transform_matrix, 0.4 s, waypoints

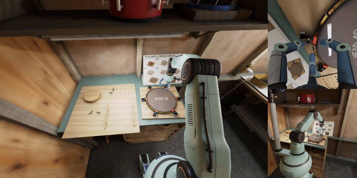R 596 -144 69, -1 0 -100, -58 81 1, 44, tips 0 -29 146, 26 15 146, -27 15 147. Base. Head -5 50. Camera 49 204 707, 64 -6 -77, -9 -100 0
matrix: -0.814 -0.581 -0.011 0.596 -0.581 0.814 0.005 -0.144 0.006 0.010 -1.000 0.069; gripper: 0.044; thumb: 0.000 -0.029 0.146; index: 0.026 0.015 0.146; middle: -0.027 0.015 0.147
base: 0.000 0.000 0.000
head: -0.088 0.872

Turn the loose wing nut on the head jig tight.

matrix: -0.815 -0.580 -0.010 0.571 -0.580 0.815 0.005 -0.152 0.005 0.009 -1.000 0.069; gripper: 0.047; thumb: 0.000 -0.034 0.147; middle: -0.026 0.015 0.147
base: 0.000 0.000 -0.001
head: -0.086 0.872
